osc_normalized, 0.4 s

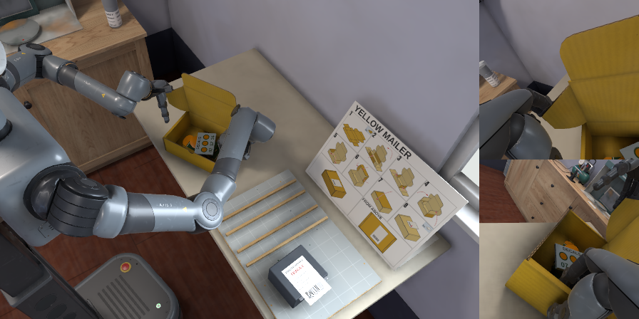R 585 -112 891, 2 0 -100, -26 97 -1, 3, tips 17 33 123, 24 53 124, 6 53 124, -13 53 122. L 520 113 1015, 15 -20 -97, -70 -71 4, 96, tips 16 13 122, 29 -107 123, 6 -107 125, -18 -107 121. Base. Camera 21 -731 2019, 41 42 -81, 71 -70 0

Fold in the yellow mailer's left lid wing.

[0.000, 0.000, 0.000, 0.000, 0.000, 0.000, 1.00, 0.000, 0.000, 0.000, 0.000, 0.000, 0.000, 0.000, 0.000, 0.000, 0.000, 0.000, 0.000, -0.093, 0.056, -0.034, -0.019, 0.059, -0.424, -1.00, 0.000, 0.000, 0.000, 0.000, 0.000, 0.000, 0.000, 0.000, 0.000, 0.000, 0.000, 0.000, 0.000, 0.000, 0.000]
